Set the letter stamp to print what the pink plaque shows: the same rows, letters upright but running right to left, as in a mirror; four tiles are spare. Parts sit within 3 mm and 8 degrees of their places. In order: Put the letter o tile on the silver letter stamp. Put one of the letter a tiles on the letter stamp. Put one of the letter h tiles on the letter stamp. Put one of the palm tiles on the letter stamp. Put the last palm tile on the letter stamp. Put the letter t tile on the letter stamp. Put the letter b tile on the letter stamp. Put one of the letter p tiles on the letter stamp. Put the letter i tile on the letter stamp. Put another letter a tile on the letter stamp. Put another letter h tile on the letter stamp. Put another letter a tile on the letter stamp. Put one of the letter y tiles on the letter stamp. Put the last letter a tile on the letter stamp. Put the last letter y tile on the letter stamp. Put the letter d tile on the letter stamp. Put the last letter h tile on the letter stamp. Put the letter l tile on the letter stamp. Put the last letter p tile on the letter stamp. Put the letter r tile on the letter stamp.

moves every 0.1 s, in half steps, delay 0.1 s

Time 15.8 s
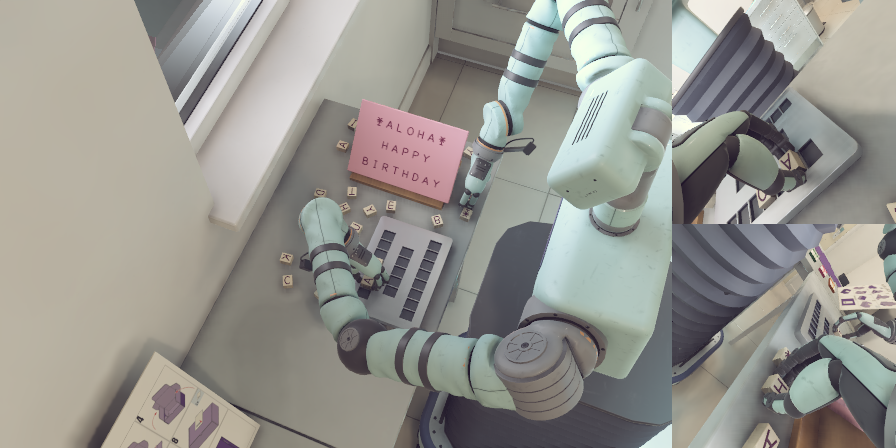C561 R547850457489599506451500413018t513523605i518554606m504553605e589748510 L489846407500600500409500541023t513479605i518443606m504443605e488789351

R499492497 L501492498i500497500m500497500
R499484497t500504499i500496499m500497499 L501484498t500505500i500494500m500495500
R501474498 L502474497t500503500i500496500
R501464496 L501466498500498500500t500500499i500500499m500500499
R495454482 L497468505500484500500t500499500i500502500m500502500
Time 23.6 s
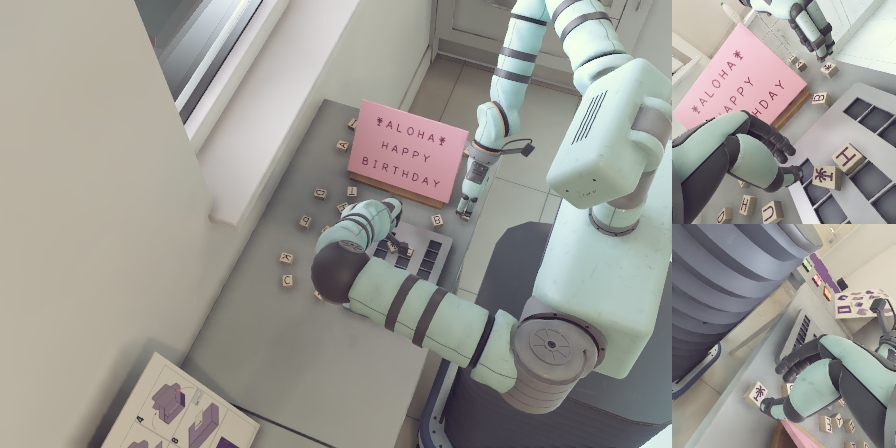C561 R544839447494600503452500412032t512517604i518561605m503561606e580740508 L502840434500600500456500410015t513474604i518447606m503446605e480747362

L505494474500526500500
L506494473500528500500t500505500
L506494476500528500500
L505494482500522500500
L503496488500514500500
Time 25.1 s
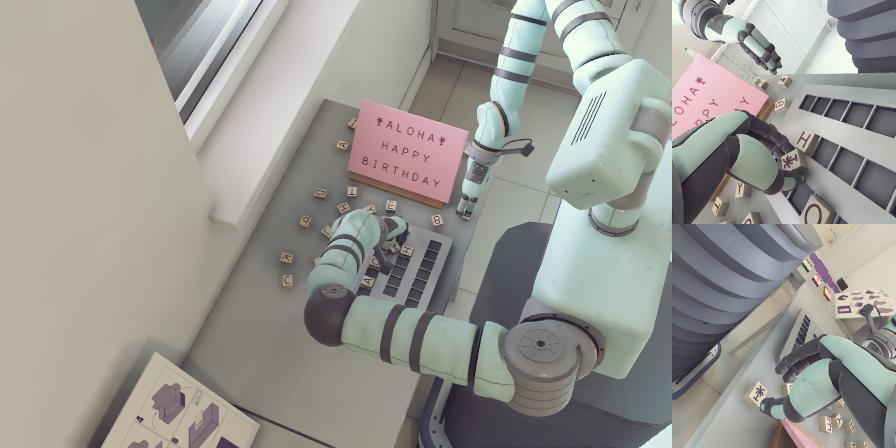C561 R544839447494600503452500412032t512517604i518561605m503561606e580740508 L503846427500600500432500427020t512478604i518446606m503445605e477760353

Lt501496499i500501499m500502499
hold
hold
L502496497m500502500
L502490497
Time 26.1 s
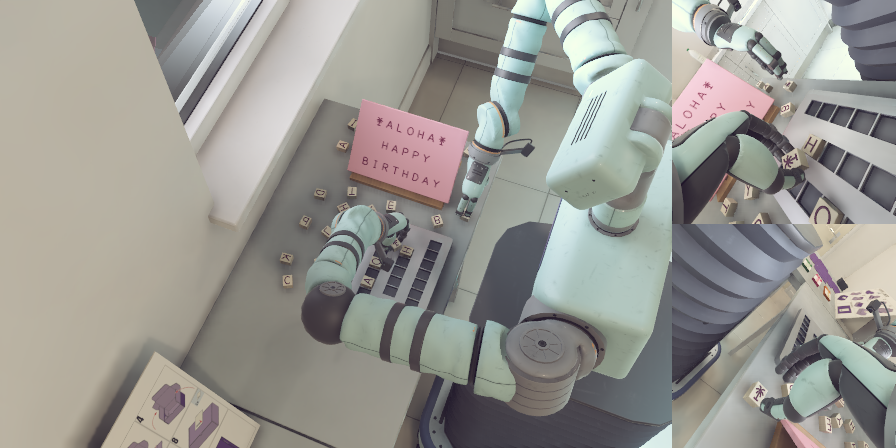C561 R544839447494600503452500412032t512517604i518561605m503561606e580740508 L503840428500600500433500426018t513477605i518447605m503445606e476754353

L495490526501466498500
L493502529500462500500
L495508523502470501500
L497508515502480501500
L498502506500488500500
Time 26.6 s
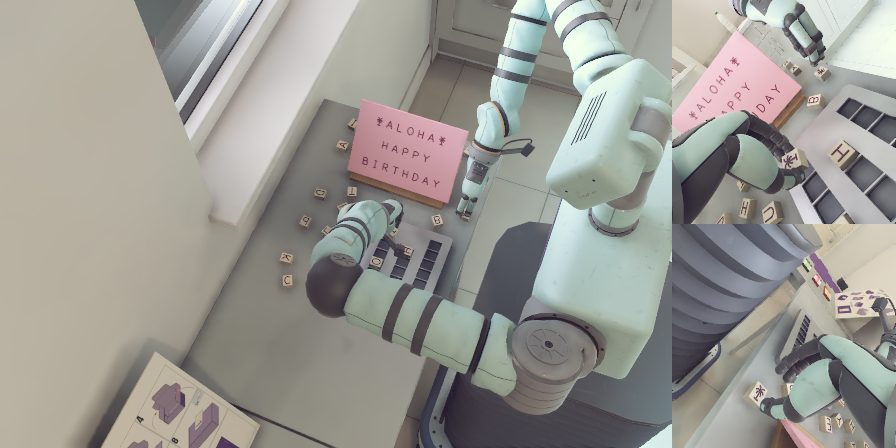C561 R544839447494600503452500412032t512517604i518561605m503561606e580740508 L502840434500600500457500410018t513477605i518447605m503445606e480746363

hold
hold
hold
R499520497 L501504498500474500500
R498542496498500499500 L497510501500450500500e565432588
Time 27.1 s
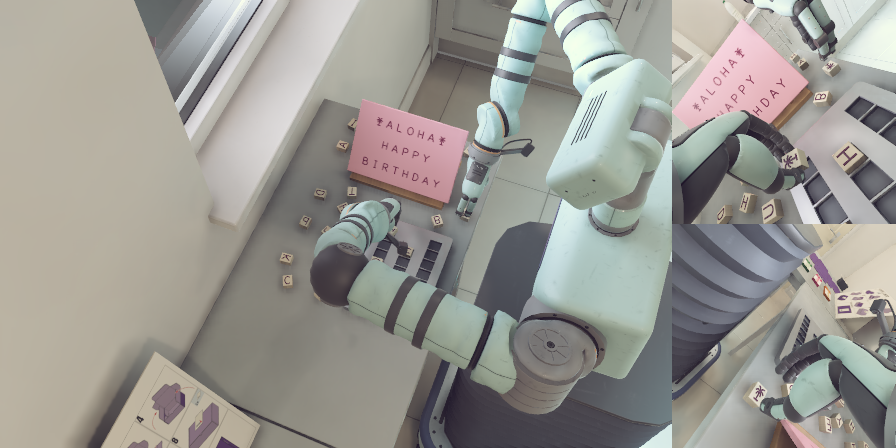C561 R544841447494600504452500412032t512517604i518561605m503561606e580742509 L502841435501600500468500405018t513477605i518447605m503445606e483742368

R501542498 L493512500501462503500e553462565
R503530499t500503500i500497500m500496500 L497514498e517500521
R501518496t500505500i500495500m500494500 L499514497
R499510494t500505500i500495500m500494500 L499512494
Rt500505500i500495500m500494500 L501506496
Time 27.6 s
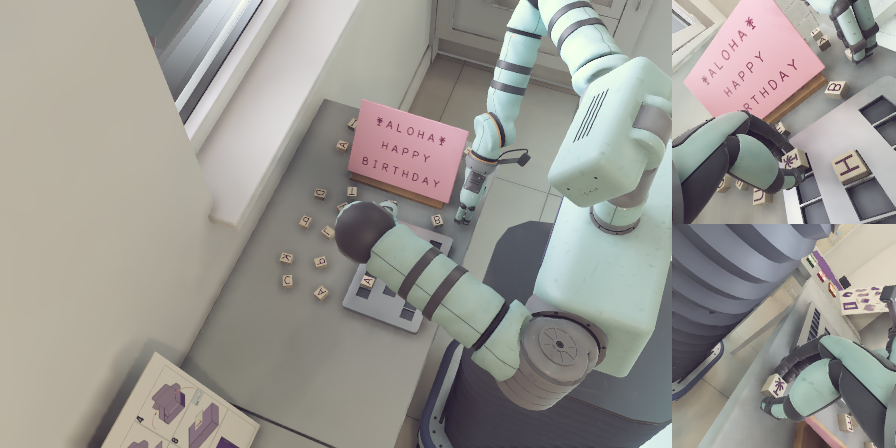C561 R544849447495600503452500412025t513520604i518558605m503557606e579750509 L500845435500600500484500401018t513477605i518447605m503445606e490739376

Rt500504500i500495500 L503502499t499498499
Rt500503499i499498499m500498499 L503500499t500499500m500501500
Rt500504499 Lt500501500i500499500m500499500
Lt500501500i500498500m500498500
Rm500499499 Lt500502500i500497500m500497500
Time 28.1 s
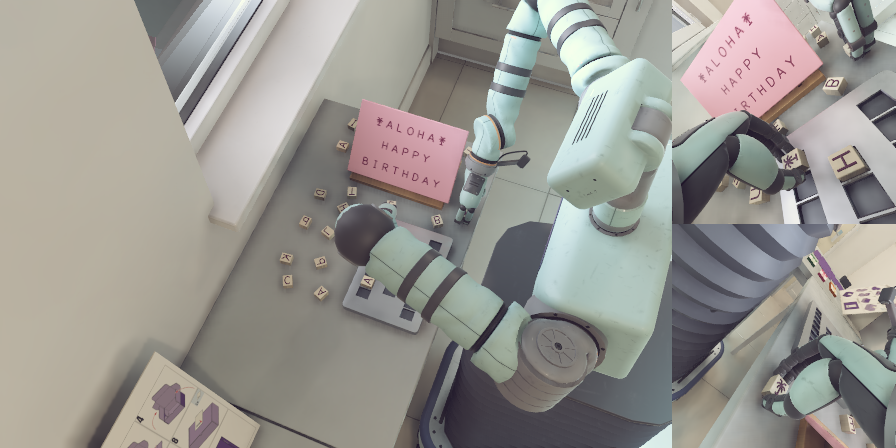C561 R544849447495600503452500412021t513521604i517556605m503555606e579751509 L500846435500600500484500401020t513478605i518446605m503445605e490739376

Lt500503500i500497500m500496501
Lt500503500i500497500m500495501
Lm500494501
Li500499500
Lm500495501
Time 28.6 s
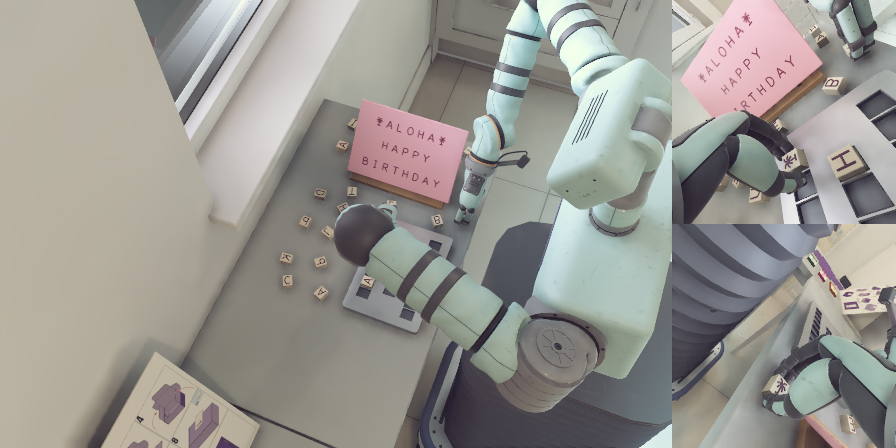C561 R544849447495600503452500412021t513521604i517556605m503555605e579750509 L500846435500600500484500401026t513481605i518442605m503442605e490739376

hold
R499492497
R499484497
R501474498 L502492497
R498464496 L502486497
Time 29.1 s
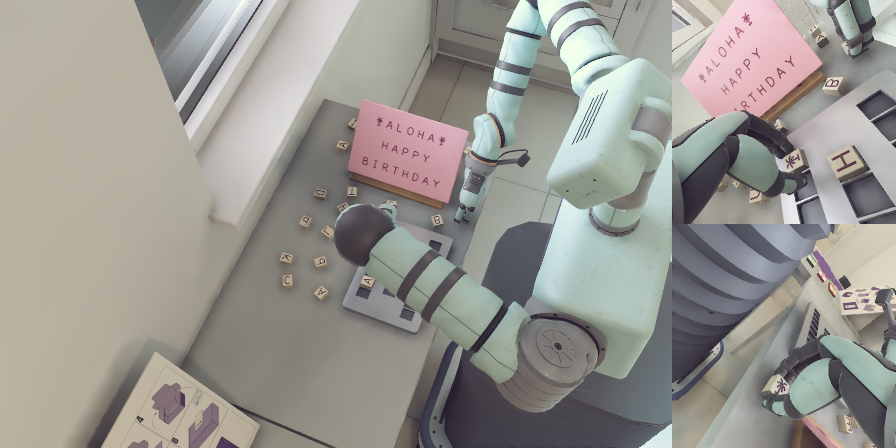C561 R544847447495600503452500412021t513522604i517556605m503555605e579748509 L500846435500600500484500401028t513481605i518442605m503438606e490739376

R482454488500510500500 L501474498m500499500
R460452477500524500500 L498466496i500499500m500502499
R432466458502542501500 L487466484500498500500
R408484443500558500500e443562484 L473470468500496500500i500498501
R402486431500568500500e419574471 L450470448500492500500m500501500
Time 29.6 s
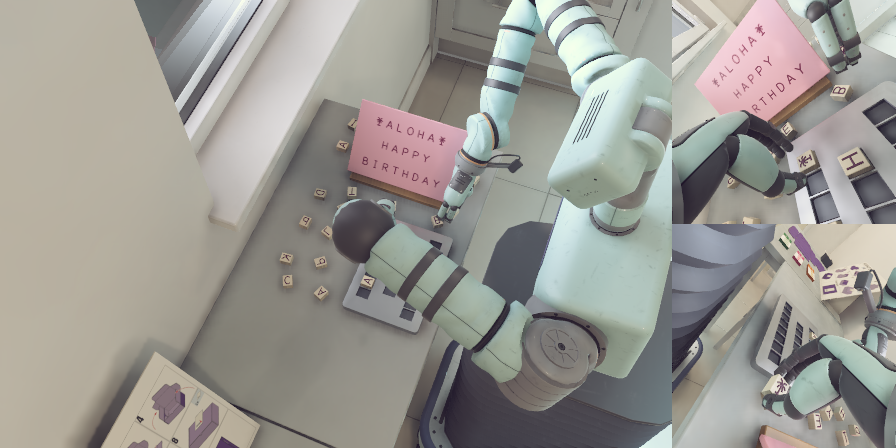C561 R530838439496600504428500430021t513522604i517556605m503555605e572750507 L497838432500600500486500401029t513481605i518441605m503439605e488732372

R401484421502572501500e404582454 L432466432500490500500m500501500
R405490414501576503500e392590427 L426462423500490500500
R410500408501580503500e389594404 L425464420500490500500
R414506405501580503500e397592380 L425468420500490500500
R417510408501576503500e412578368 L425470420498490499500
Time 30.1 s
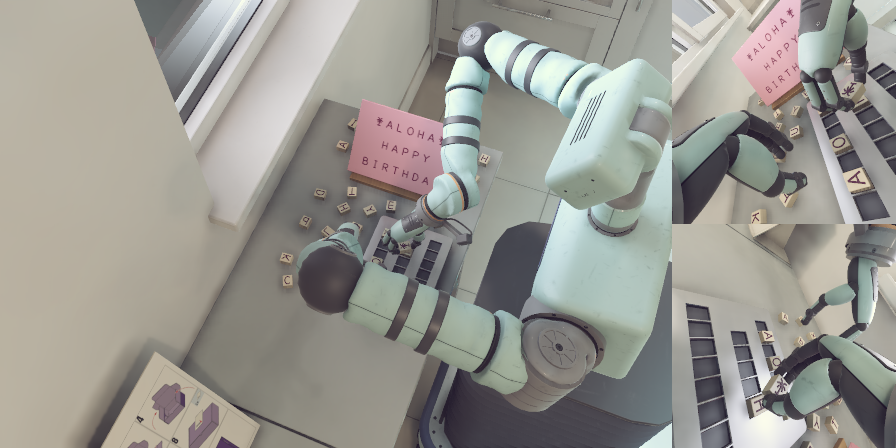C561 R501838414502600506400501503021t513522604i517556605m503555605e543773485 L475829410500600500496500400029t513481605i518440606m503440605e477726346

R424510422501566503500e434556378 L424474422498488499500
R434508440501552503500 L423478421500488500500
R450508460501536503500 L424480422500488500500
R465508477501522503500 L423484424499488502500
R482504491501512503500 L434490433499490502500e506536425
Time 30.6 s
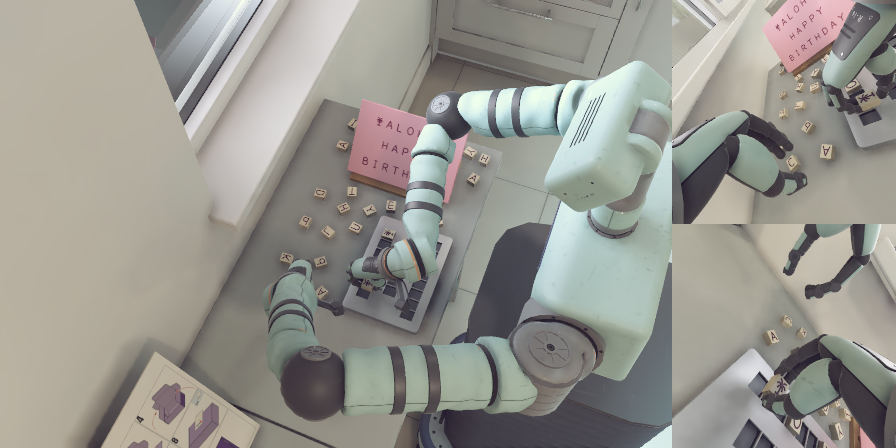C561 R487840402503600506408501538021t513522604i517556605m503555605e531782460 L455824390500600500507500400029t513481605i518440606m503440605e474733314

L445492445500492500500e508528443
R502498501499500502500 L460494459500494500500e506522466
L474496474
L489496488
hold
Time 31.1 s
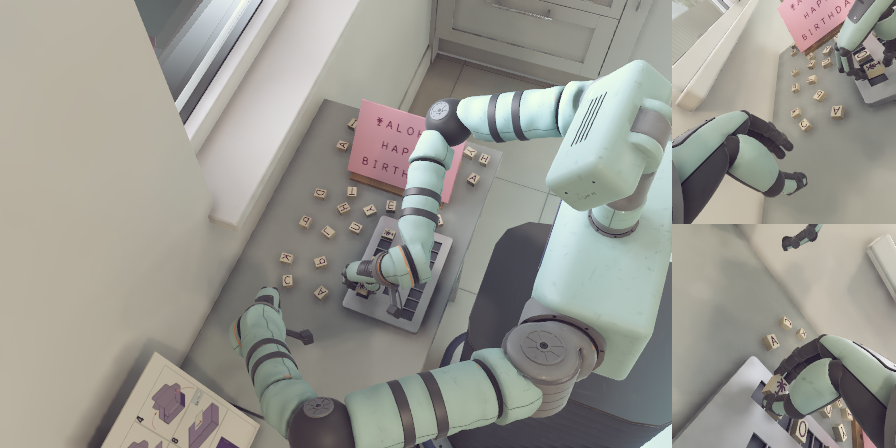C561 R486841401503600506408500540021t513522604i517556605m503555605e531783459 L444824379500600500511500401029t513481605i518440606m503440605e475738304

hold
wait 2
R503496502
L504498505
R503496502 L506496506
L505496503
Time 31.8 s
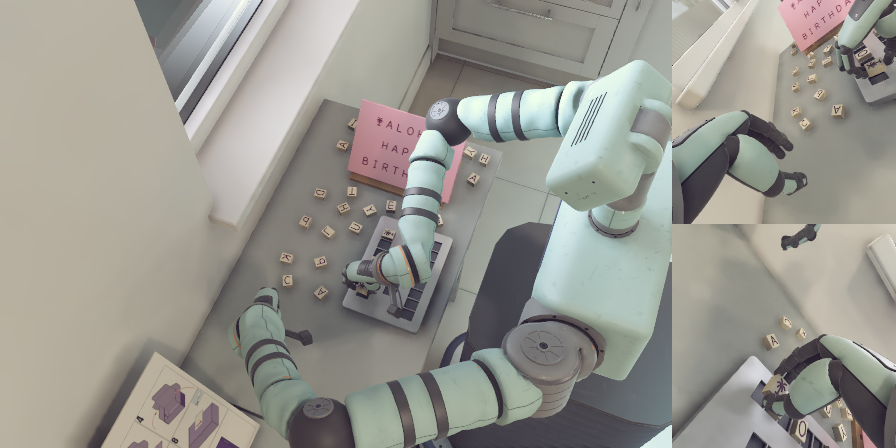C561 R486841401503600506408500540021t513522604i517556605m503555605e531783459 L445824380500600500511500401029t513481605i518440606m503440605e475738305

hold
hold
R504512501500494500500
R503524502500488500500
R503522502
R502514501
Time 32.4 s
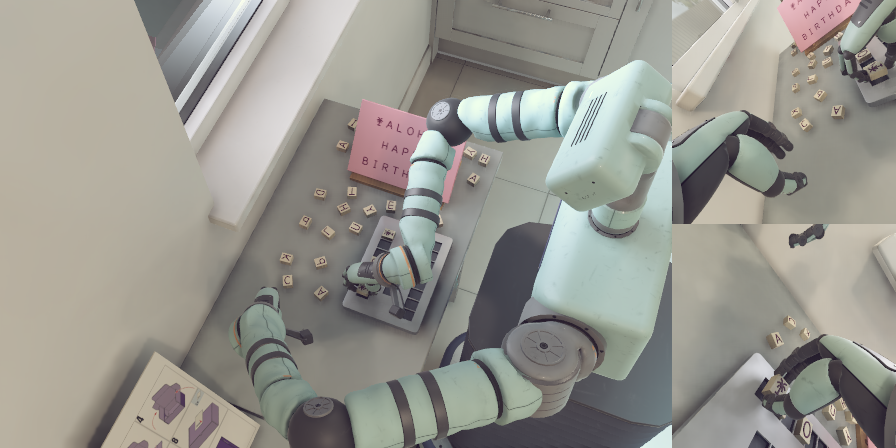C561 R486844402502600506406500535021t513522604i517556605m503555605e532784460 L445824380500600500511500401029t513481605i518440606m503440605e475738305

R502506501
R502502501t499503499m500499500
Rt500501500i500499500m500499500
Rt500499500i500501500m500501500
R504498501500498500500i500502500m500501500
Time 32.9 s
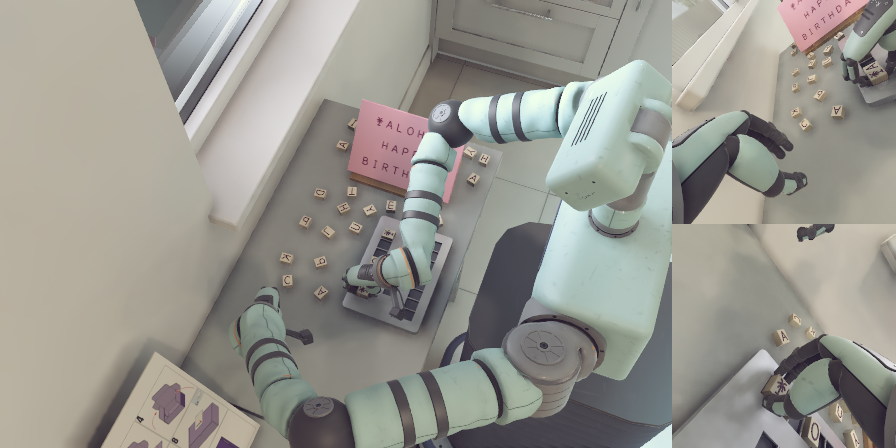C561 R486846402502600506406500535022t512521604i517556605m503555605e533785459 L445824380500600500511500401029t513481605i518440606m503440605e475738305

Rt500498500i500503500m500502500
R502498501t500497500i500503500m500503500
Rt500495500i500504500m500504500
Rt500495500i500504500
Rt501496500i500504500
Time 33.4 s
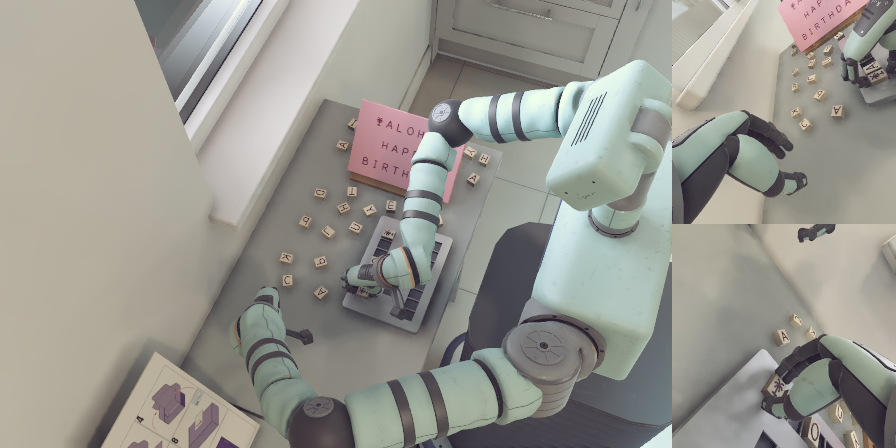C561 R486846402502600506406500534029t512518604i517559605m503559606e533784460 L445824380500600500511500401029t513481605i518440606m503440605e475738305

Rt501497500
hold
hold
Ri500501501
R503492499
R503484499t500502500m500501500
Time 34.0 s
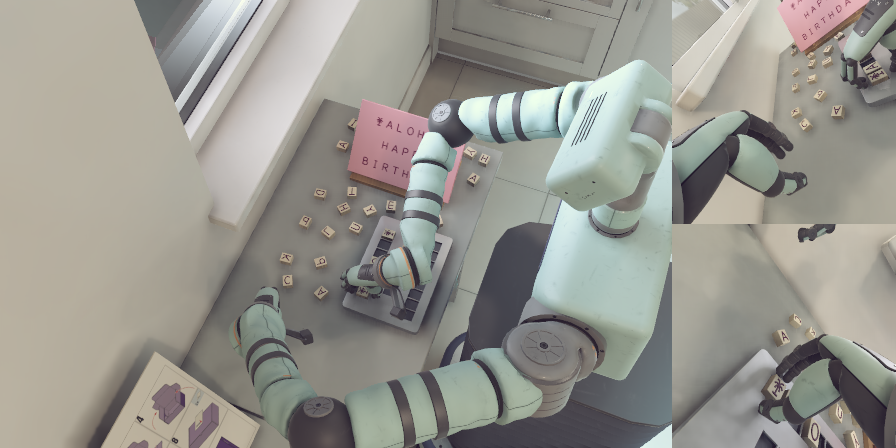C561 R486846402502600506406500534035t513514604i517563605m503560606e533784460 L445824380500600500511500401029t513481605i518440606m503440605e475738305

R502474501i500499500
R503466507t500503500i500497500m500499500
R502468525499498502500t500503500
R499474552499494502500t500504499i500497499m500497499e508472553
R496484586497488501500t500501500i500498500m500499500e526466581
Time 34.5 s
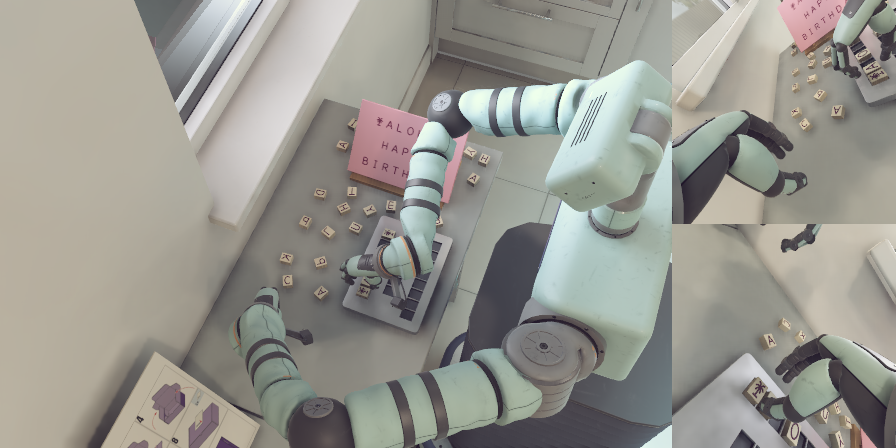C561 R486839407501600506405499532029t513518604i517560605m503559605e533780467 L445824380500600500511500401029t513481605i518440606m503440605e475738305

R493494613497484501500t499501500i501500500e547466600
R495496625497482501500e560462599
R495496625497482501500e565460590
R496498624496484499500e567460577 L503496499
R495498621496484499500e564460563
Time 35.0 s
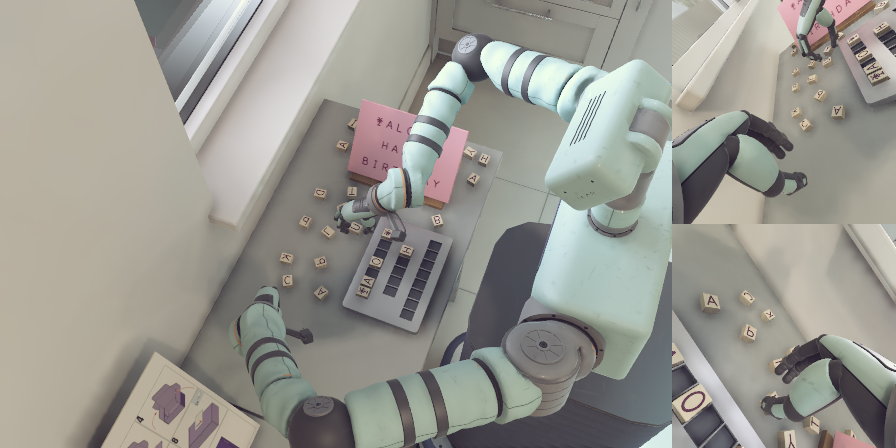C561 R484838440501600502401500516028t512519604i518560605m503559605e549769492 L445824380500600500511500401029t513481605i518440606m503440605e475738305

R495498607497486501500e553464547
R495498588497488501500
R495498566497490501500
R498498544499494502500
R501498520
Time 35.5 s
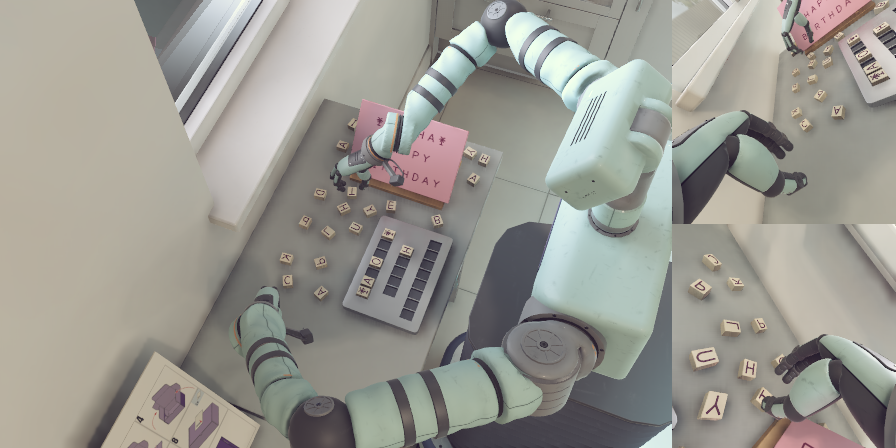C561 R482839462500600500400500506028t512519604i518560605m503559605e560762501 L445824380500600500511500401029t513481605i518440606m503440605e475738305

hold
R501498498500500500500
hold
hold
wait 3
R502498497
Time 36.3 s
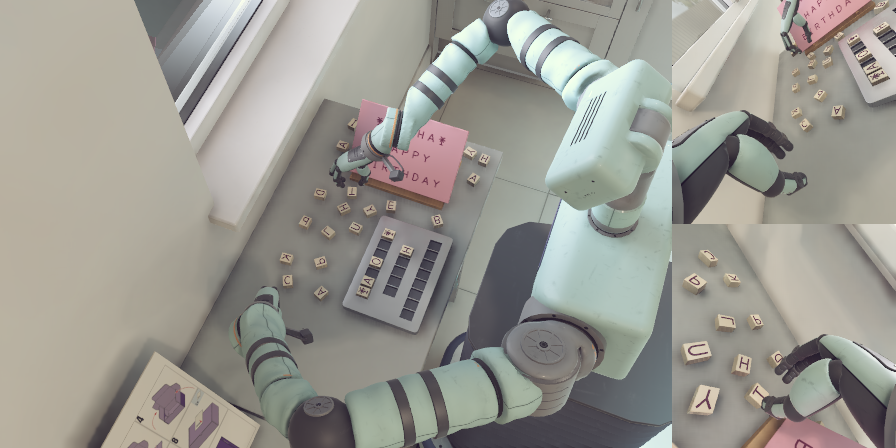C561 R482839463500600500400500506028t512519604i518560605m503559605e560762501 L445824380500600500511500401029t513481605i518440606m503440605e475738305

hold
hold
hold
R502522501
R501544503
R502542501
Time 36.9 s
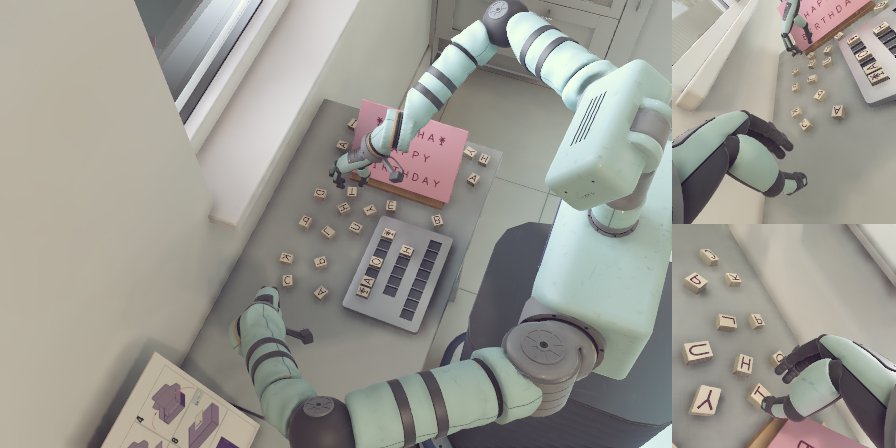C561 R482843463500600500400500506028t512519604i518560605m503559605e560766500 L445824380500600500511500401029t513481605i518440606m503440605e475738305

R502530501t500502500i500497500m500497500
R501518498t500504500i500495500m500494500
R501510498i500495500
R503502499t500504500i500495500m500496500
R503498499t500503500
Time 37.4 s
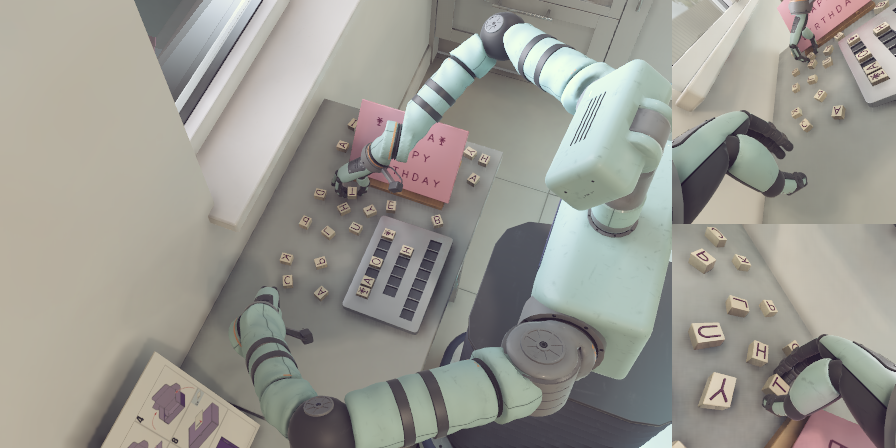C561 R482850463500600500400500506020t513522604i518555605m503554606e560770499 L445824380500600500511500401029t513481605i518440606m503440605e475738305

Rt500499500i500499500
Rt500503499i499498499m500498499
R503492499
R503484499t501505499i500497499m500498499
R501472498
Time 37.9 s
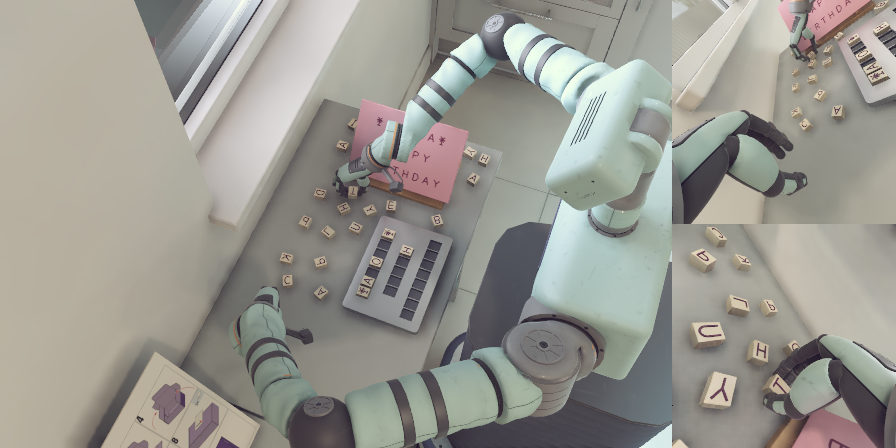C561 R482848463500600500400500506017t513523604i518553605m503553605e560769499 L445824380500600500511500401029t513481605i518440606m503440605e475738305

R501464498500498500500e494470506
R507454493500482500500
R513452484500462500500
R520468473499438497500
R526488464499422497500
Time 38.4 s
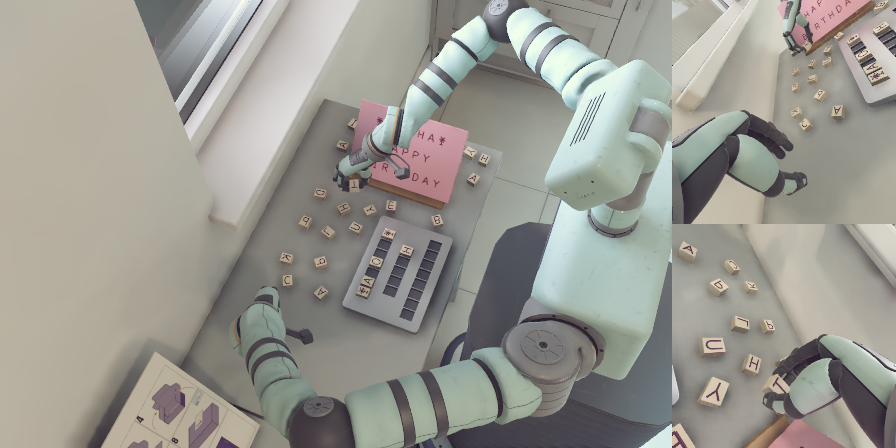C561 R485838459501600500405501470017t513523604i518553605m503553605e559757501 L445824380500600500511500401029t513481605i518440606m503440605e475738305

R520496473499436502500
R514496483499456502500
R513496484498464499500
R509496487500468500500
R510496485502468501500t499504500
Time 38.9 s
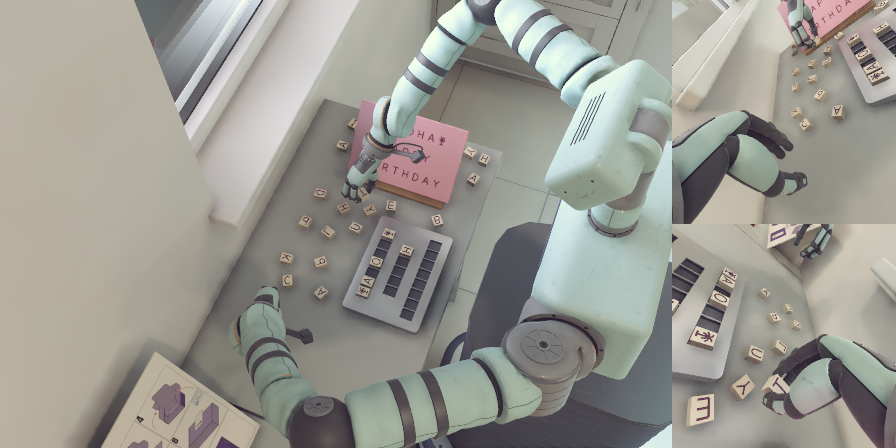C561 R488838455500600500422500437017t513523604i518553605m503553605e552745497 L445824380500600500511500401029t513481605i518440606m503440605e475738305

R519498479501454498500
R526498471500430500500
R528496464498414499500e500564493
R528496461498408499500
R526498460500408500500
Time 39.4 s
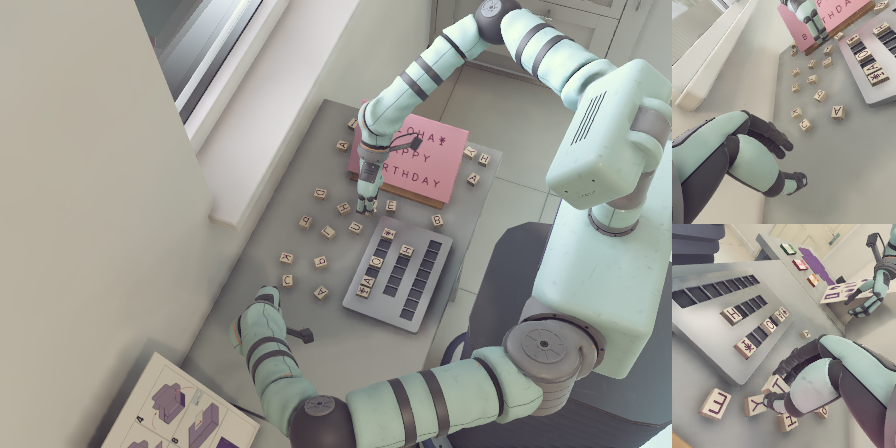C561 R494838446500600500487500401017t512523605i518553605m503553605e554761498 L445824380500600500511500401029t513481605i518440606m503440605e475738305

R526498460500408500500
R528498461500408500500
R530498462500408500500
R528498464502410501500e444502447
R527498463502410501500e444496442
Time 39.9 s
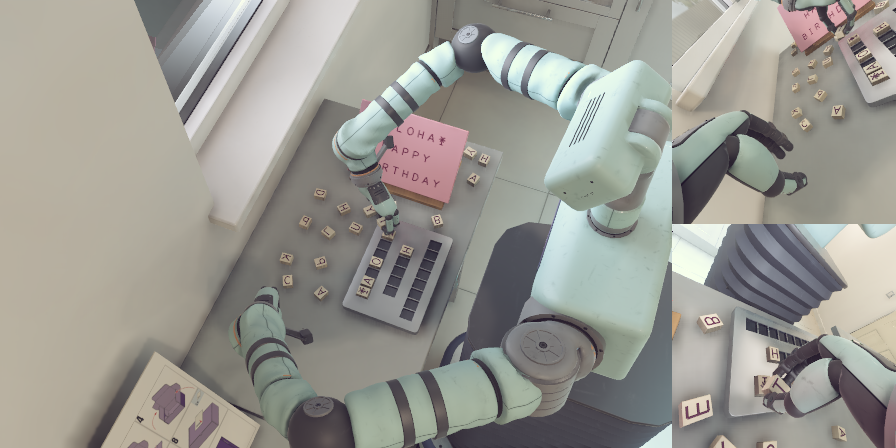C561 R501838436500600499561500421017t512523605i518553605m503553605e542766487 L445824380500600500511500401029t513481605i518440606m503440605e475738305

R527498463503408499500e448498440
R528498464503408499500e451498439
R528498464503410499500
R528496464502410501500
R528496464500410500500
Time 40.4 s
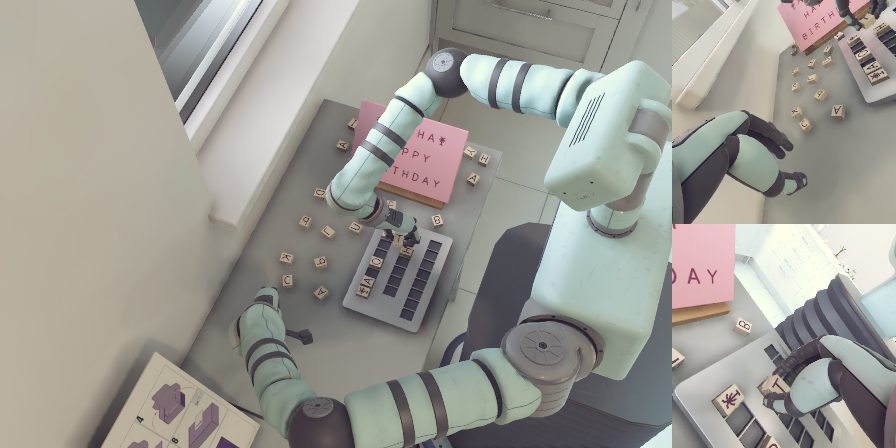C561 R509838424500600500600500506017t512523605i518553605m503553605e530765471 L445824380500600500511500401029t513481605i518440606m503440605e475738305

R528498464500410500500t501504499i500498500
R528498464502410501500e474494445
R530498462502410501500e475488443
R527500465500418500500e483498453
R523504472500430500500
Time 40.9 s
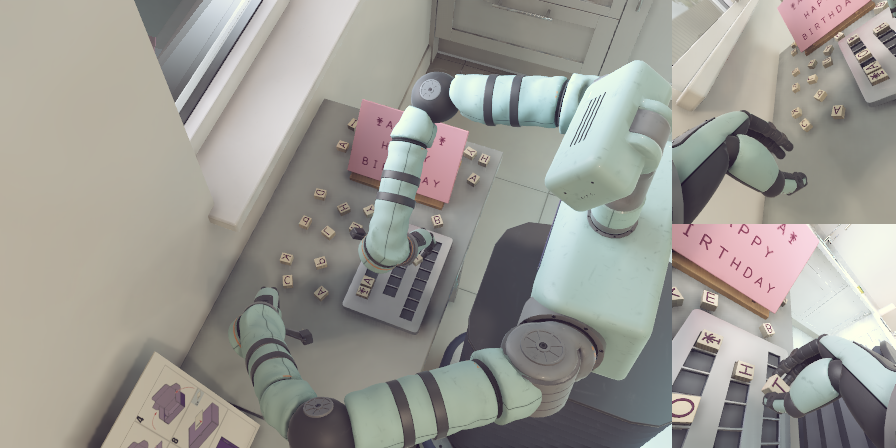C561 R515839415500600500568500574017t513523605i518553606m503553605e523764457 L445824380500600500511500401029t513481605i518440606m503440605e475738305

R519508479500444500500
R513508484500460500500
R510506492500478500500
R507502497500492500500
R503498499
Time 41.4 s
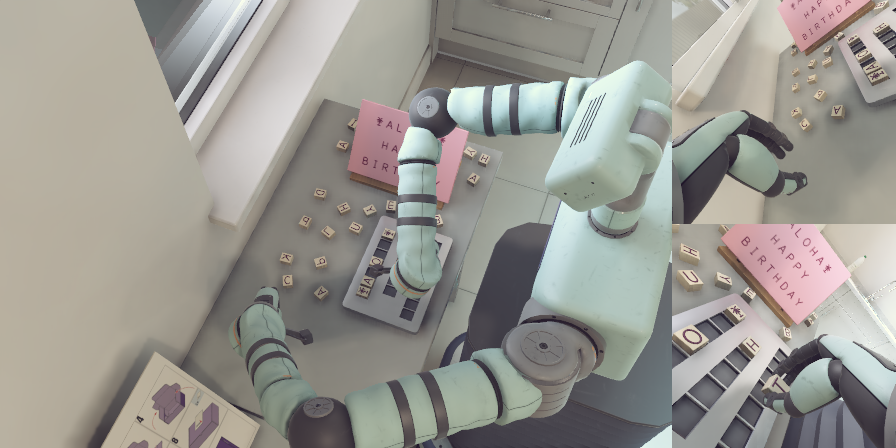C561 R518841411500600500540500592017t513523605i518553606m503553605e523767452 L445824380500600500511500401029t513481605i518440606m503440605e475738305

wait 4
R503498502
hold
hold
hold
R502510504499494502500
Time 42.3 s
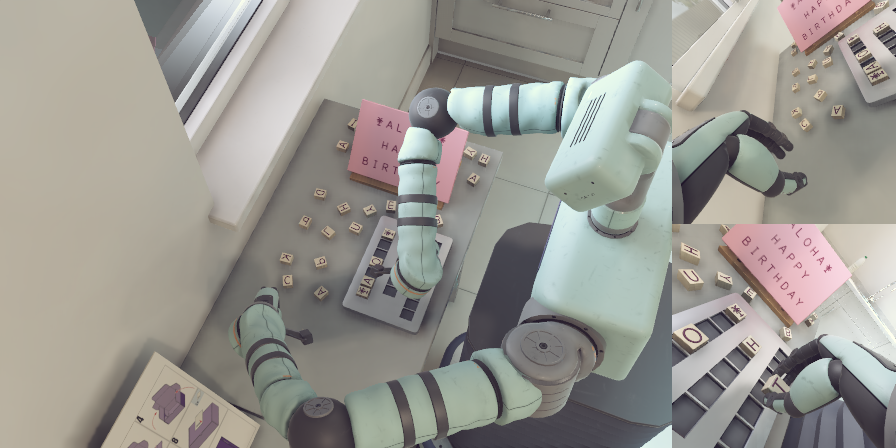C561 R518841411500600500540500592017t513523605i518553606m503553605e523767452 L445824380500600500511500401029t513481605i518440606m503440605e475738305

R501522506499490502500
R501522506
R501514503500498500500
R502506501
R503502499t500503499i500498499m500499500
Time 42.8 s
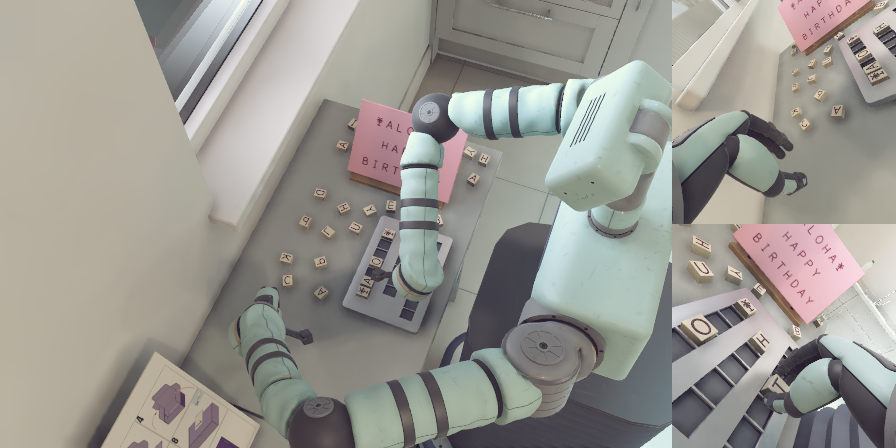C561 R517846412500600500536500593017t513523605i518553606m503553605e524771453 L445824380500600500511500401029t513481605i518440606m503440605e475738305

Rt500501500i500499500
Rt500499500i500501500m500501500
Rt500499500i500502500m500501500
Rt500498500i500502500m500502500
Rt500497500i500503500m500503500
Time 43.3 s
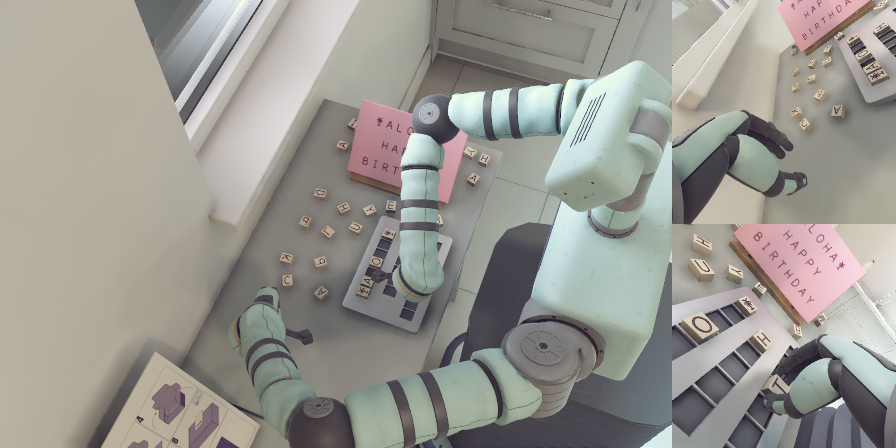C561 R517846412500600500536500593020t512522605i518555605m503554605e524771453 L445824380500600500511500401029t513481605i518440606m503440605e475738305

Rt500496500i500505500m500506500
Rt500498500
hold
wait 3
Ri499500500
R503492502
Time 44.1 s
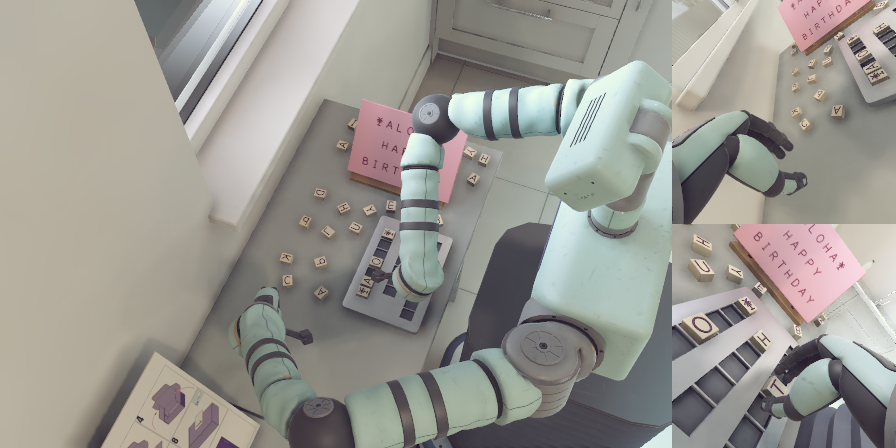C561 R517846412500600500536500593029t512519605i518560605m503560606e524771453 L445824380500600500511500401029t513481605i518440606m503440605e475738305

R503484502
R503474499
R503468502500502500500
R508468517500514500500
R513474535500528500500
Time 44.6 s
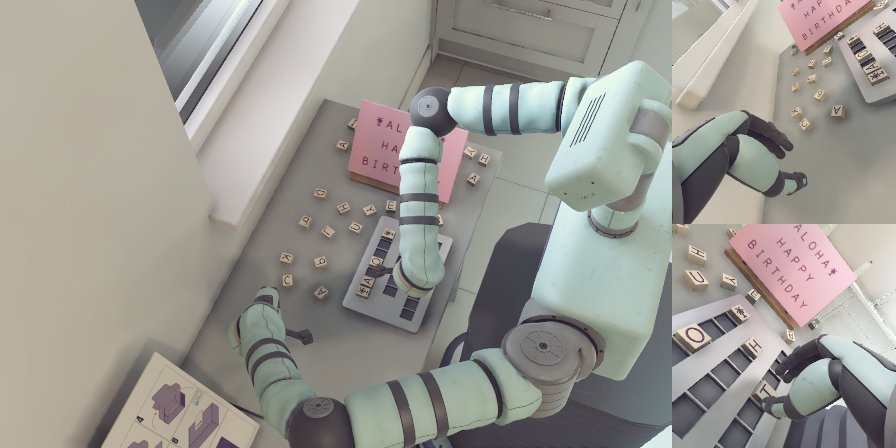C561 R518840414499600500540500592029t512519605i517560605m503560606e523765455 L445824380500600500511500401029t513481605i518440606m503440605e475738305

R519484558501548498500
R526494577501566498500e532494583
R529498583500572500500
R530498582500570500500
R527498572500562500500
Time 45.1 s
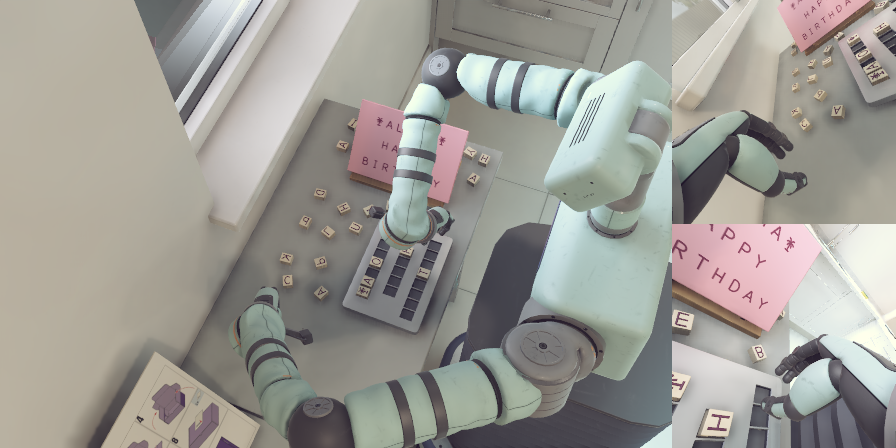C561 R524838433499600500584500554029t512519605i517560605m503560606e533762477 L445824380500600500511500401029t513481605i518440606m503440605e475738305

R523500560500552500500
R517500544501538498500
R512500529501526498500
R506500513
R502498504500502500500
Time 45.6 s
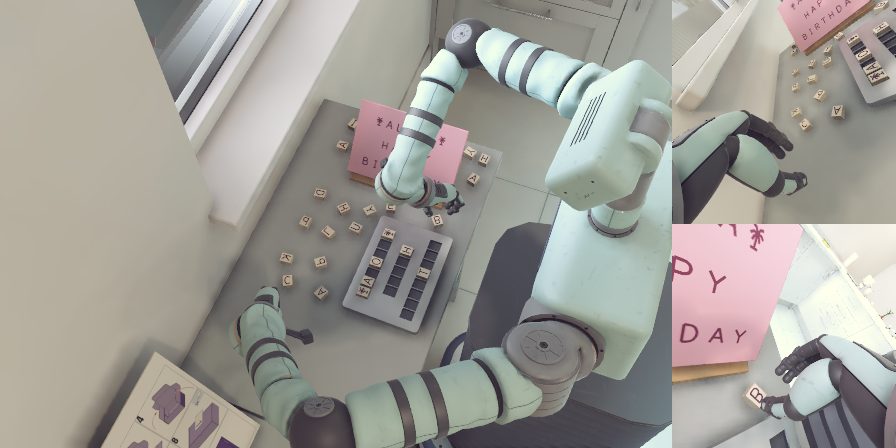C561 R528839444500600500597500524029t512519605i517560605m503560606e542761488 L445824380500600500511500401029t513481605i518440606m503440605e475738305

hold
hold
hold
R500522500 L514498523500496500500
R500544500 L528502549500494500500
R502544501 L543510581500490500500
